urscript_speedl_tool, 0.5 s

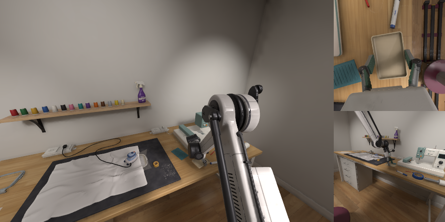R 270 676 703, 37 90 21, 49 0 -87, 82. Base. Camera 743, 0 34 94, 100 0 0

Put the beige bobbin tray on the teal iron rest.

speedl(in_tool([-0.012, -0.069, -0.039, 0.30, 0.00, -0.64]), a=5)
rq_move(109)
set_base([0.000, 0.000, 0.000])
